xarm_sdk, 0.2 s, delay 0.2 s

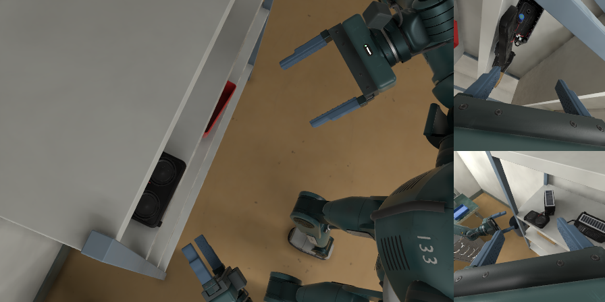R 376 -85 1257, 61 59 -54, 73 -68 7, 92. L 443 164 988, 83 -55 10, 11 33 94, 97. Camera 427 239 1805, 4 -33 -94, -93 -37 9
right.set_servo_cartesian([376.5, -85.5, 1256.6, 172.4, -57.3, 53.2])
right.set_gripper_position(712)
left.set_servo_cartesian([443.3, 163.5, 988.5, 84.1, 19.3, 54.2])
left.set_gripper_position(746)

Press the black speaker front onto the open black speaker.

right.set_servo_cartesian([433.3, -56.8, 1182.4, 175.4, -56.3, 48.0])
right.set_gripper_position(711)
left.set_servo_cartesian([454.3, 154.1, 972.4, 84.8, 17.8, 55.8])
left.set_gripper_position(333)
